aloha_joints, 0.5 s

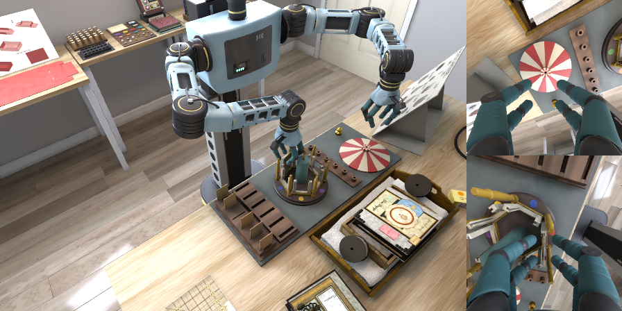R joints 87 28 -100 110 -97 80 65, 395 -47 119, 0 0 -100, -95 -30 0, 22, tips 19 -19 131, 19 19 131, -19 18 131, -19 -19 132. L joints 85 56 -84 98 -93 92 -72, 495 270 188, 0 0 -100, -40 -92 0, 36, tips 19 26 131, 19 -26 131, -19 -26 131, -19 26 131. Torso joints 684. Base. Camera 932 -556 870, -62 34 -71, 54 84 -7
[1.484, 0.983, -1.470, 1.707, -1.618, 1.602, -1.257, 0.32, 0.019, 0.026, 0.131, 0.019, -0.026, 0.131, -0.019, -0.026, 0.131, -0.019, 0.026, 0.131, 1.515, 0.493, -1.739, 1.918, -1.687, 1.404, 1.131, 0.19, 0.019, -0.019, 0.131, 0.019, 0.019, 0.131, -0.019, 0.018, 0.131, -0.019, -0.019, 0.132, 0.684, 0.000, 0.000, 0.000]

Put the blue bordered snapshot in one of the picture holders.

[1.484, 0.984, -1.470, 1.708, -1.618, 1.602, -1.257, 0.32, 0.019, 0.026, 0.131, 0.019, -0.026, 0.131, -0.019, -0.027, 0.131, -0.019, 0.026, 0.131, 1.566, 0.507, -1.689, 1.940, -1.622, 1.458, 1.130, 0.21, 0.019, -0.019, 0.131, 0.019, 0.019, 0.131, -0.019, 0.020, 0.131, -0.019, -0.020, 0.131, 0.684, 0.000, 0.000, 0.000]
